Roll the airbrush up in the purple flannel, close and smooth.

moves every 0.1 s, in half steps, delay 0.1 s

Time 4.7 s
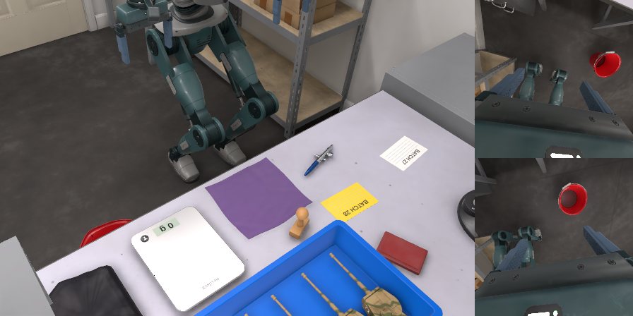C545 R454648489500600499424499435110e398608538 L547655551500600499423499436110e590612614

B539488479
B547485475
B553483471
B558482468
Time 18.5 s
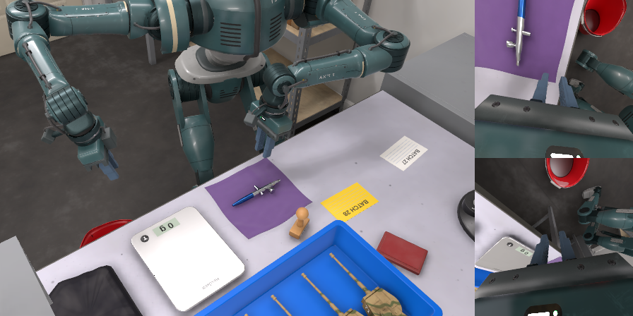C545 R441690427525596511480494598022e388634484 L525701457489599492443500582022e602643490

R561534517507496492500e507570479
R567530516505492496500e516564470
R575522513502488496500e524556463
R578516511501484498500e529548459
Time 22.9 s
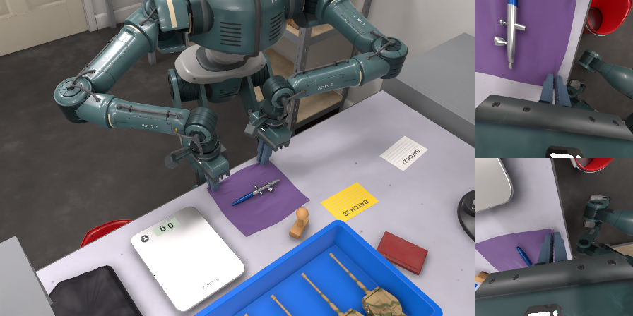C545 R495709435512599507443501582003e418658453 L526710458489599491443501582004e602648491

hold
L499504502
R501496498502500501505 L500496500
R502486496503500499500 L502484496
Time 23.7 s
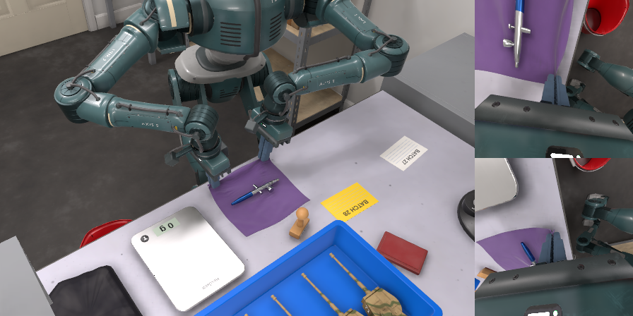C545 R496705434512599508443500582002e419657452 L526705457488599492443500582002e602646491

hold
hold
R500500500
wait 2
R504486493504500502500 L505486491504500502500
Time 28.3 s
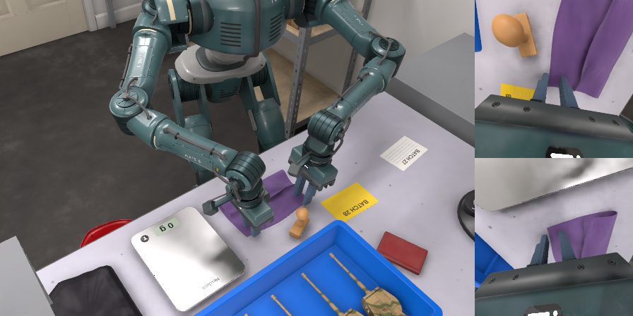C545 R518708401512599508443500582022e452655441 L548708425489599492443500582022e600648489

hold
R500512500 L500508500
R500512500502500501495 L500508500500500500495
hold
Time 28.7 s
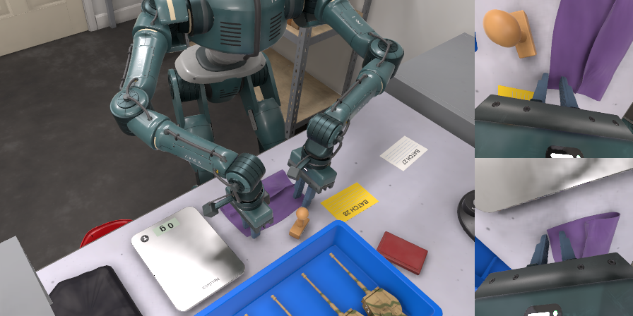C545 R518708401512599508443500582022e452656441 L548710425489599492443500582022e599649489

R500512500500500500495 L501508498500500500495
hold
R500512500500502500496 L503508499500498500495
hold
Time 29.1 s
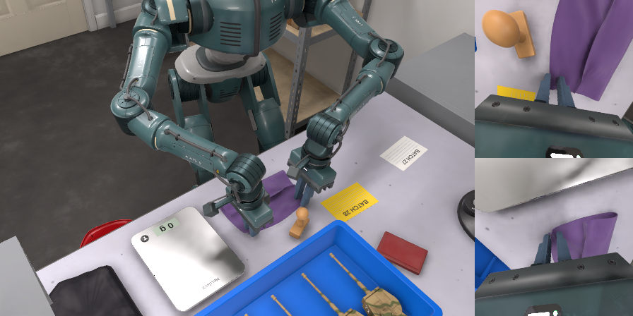C545 R518708401511599509443499582013e452656441 L548710425488599492443500582015e599649489

R499512497500500500497 L504508497500500500497
hold
L503508499501500498497
hold
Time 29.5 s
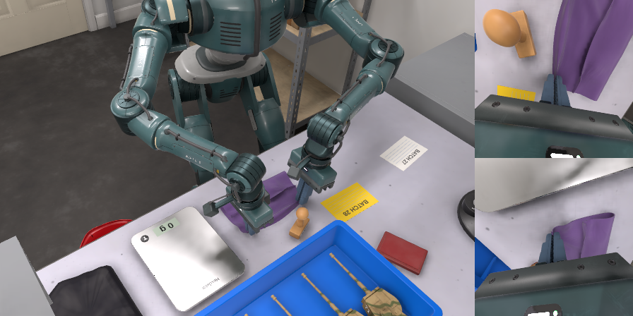C545 R518708401511599509443499582003e452656441 L548710425488599492443500582004e600649490

R500510500500500500497 L503506499
R499502502 L500496500
R496490503 L499484502
R495480504500500500505 L496476503500500500505
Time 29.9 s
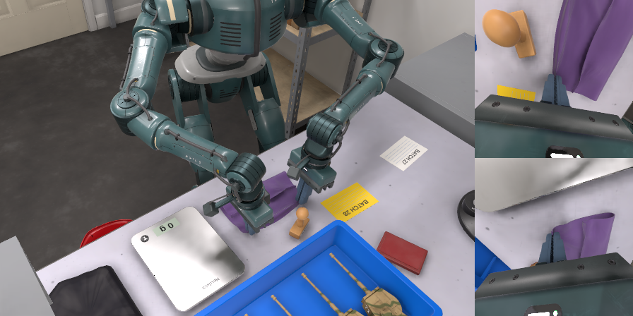C545 R518708401511599508443499582002e452656441 L548709425489599492443500582002e599649489

R497474505 L495474504
R501484503 L496484503
hold
R500500500
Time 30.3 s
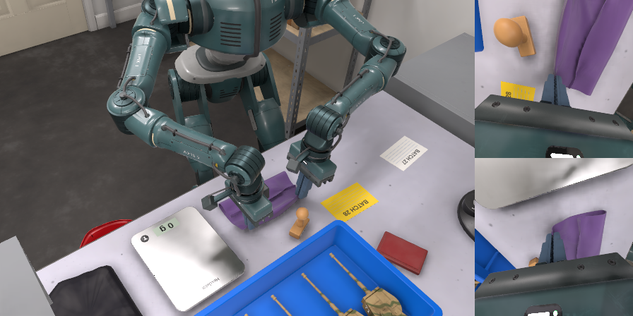C545 R518704402511599508443499582002e451654440 L547705425489599492443500582003e600646489

hold
hold
hold
R496486507494500494500 L495486509493500496500e510482503
R490470515485500490500 L489470517485500490500
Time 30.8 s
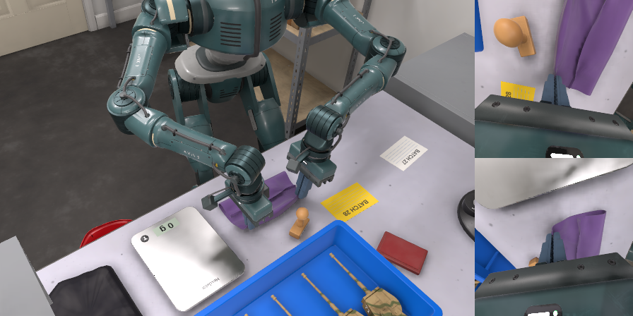C545 R518704402512599508443500582002e451654440 L547705426489599492443501582003e600646489

R481462522480500487500e431488510 L482462524482500488500
R479466527481500485500e426486515 L479468530481500485500
R476472532481502485500 L477474533481500485500
R472478535481502485500 L473480538481500485500
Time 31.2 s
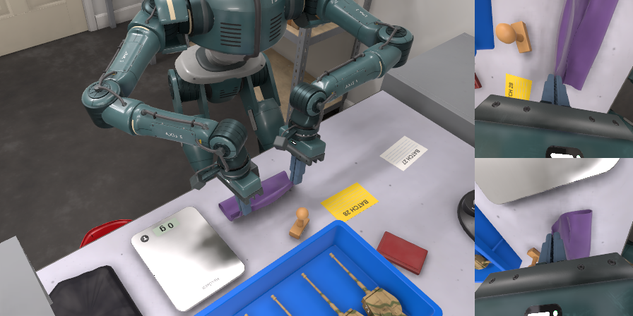C545 R514697408522597494444518581002e437652443 L543697431499597477444518581003e603640491

R473490538479500484500 L473492538479500484500
R473502538475500484500 L473502538476500482500
R475514534475500484500 L476514537476500482500
R477524531476500482500 L477524533476500482500
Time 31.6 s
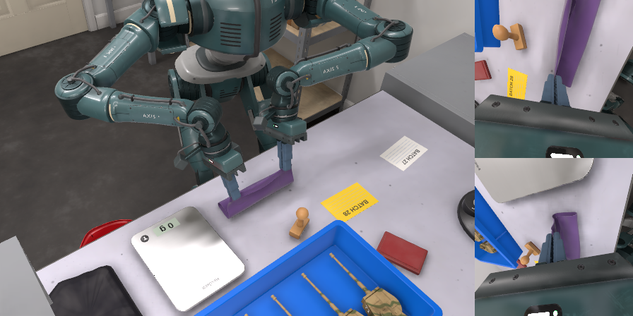C545 R508695417533592476448538576002e421652450 L538696440510591461448539576003e602636490

R482530524481500485500 L482532524481500485500
R487532516485500490500 L489534517485500490500
R492532511489500492500 L494532511489500492500
R494528506490498493500 L496526507492500493500e484508491
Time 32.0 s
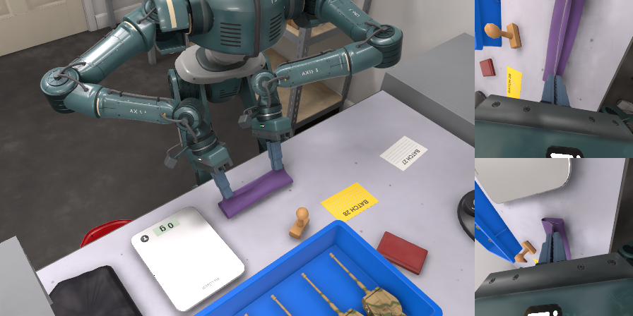C545 R504702422542584465453553570002e410655458 L534703445519583448452554569003e596638487

R496516503 L498516504496500495500e489502494
Le496498498
L502500501500500500500
hold
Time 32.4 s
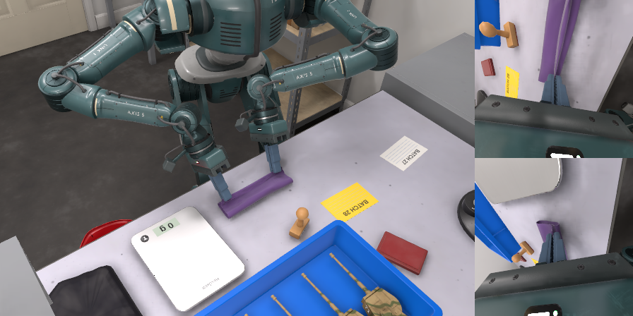C545 R504705422544581462453557568002e407656460 L534706445521581446453557567003e594639486

hold
hold
R499500497
hold
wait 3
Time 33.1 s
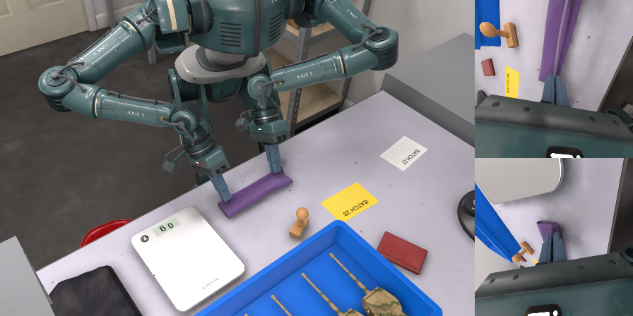C545 R504705422544581462453557568002e407656460 L534706445521581445453557567003e594639486

R500500500499502502511 L502502501500500500510
hold
R500500500
hold
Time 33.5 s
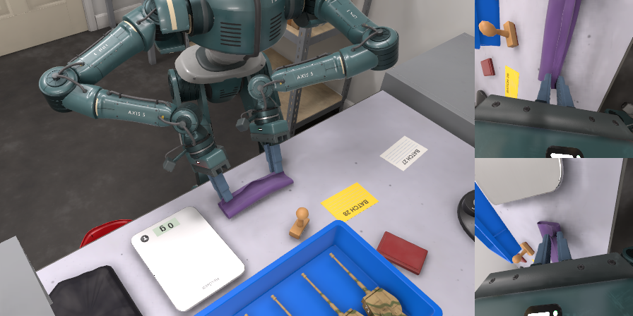C545 R504705422543582462454557568013e408656460 L534706446521581445453557567013e594639486

R493500508505500503500 L493500510505500503500
R483502523515500510500 L482500524515500510500
R475494530522500514505 L479494534521500516506
R471480525522500514500 L487480536521500516500
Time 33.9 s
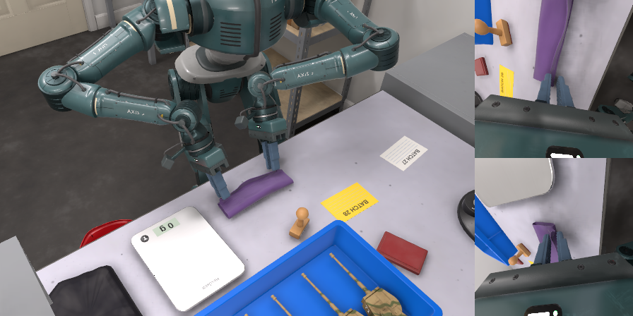C545 R501705425539586468451549572013e407655460 L532706449517586451451550571013e595639487

R465458515518498512518 L498458538518500512519
R457434504515498510500 L510436540515500510500
R454420496513500509517 L517422541513500509517
R455418494513500509500 L518420542513500509500
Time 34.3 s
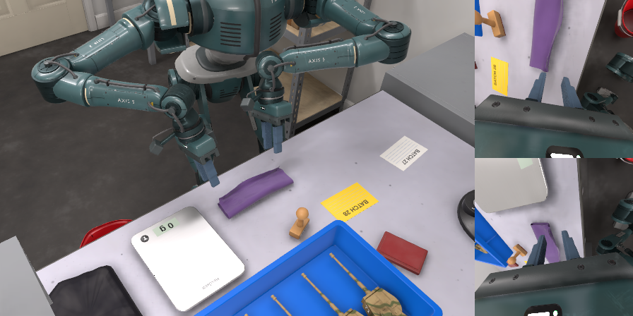C545 R493694428532593480447535577035e405650461 L532695458508593463447535577036e601636490

R461430497511500508510 L515430535511500508510
R470448497510500507500 L511448526509498505500e523470517
R483468498 L507468517505500503500
R494486499504500502500 L503486506
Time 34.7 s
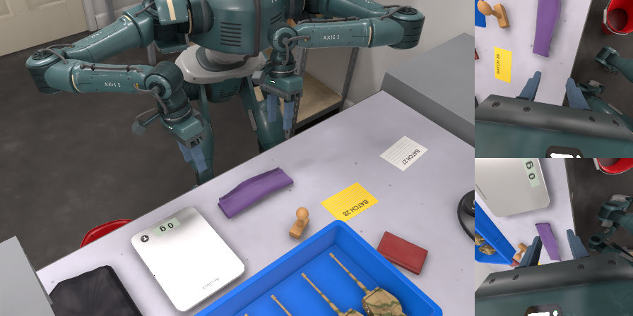C545 R485679427527596487445526579050e404644462 L536680465503595470445527579050e608628495

hold
hold
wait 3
L498500499
hold
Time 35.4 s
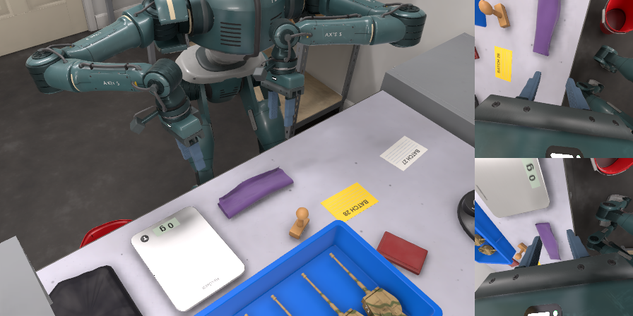C545 R485679427526596488445525580050e404644461 L536680465503595470445526579050e609628495

hold
hold
hold
hold
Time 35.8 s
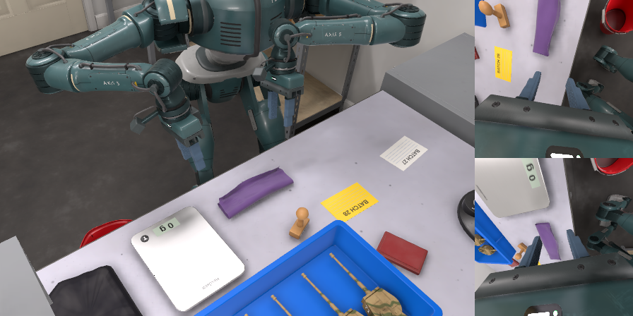C545 R485679427526596488445525580050e404644461 L536680465503595470445526579050e608628495

hold
hold
hold
hold
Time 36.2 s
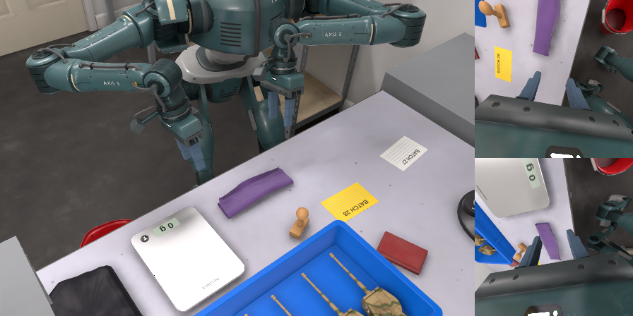C545 R485679427526596488445525580050e404644461 L536680465503595470445526579050e608628495

done
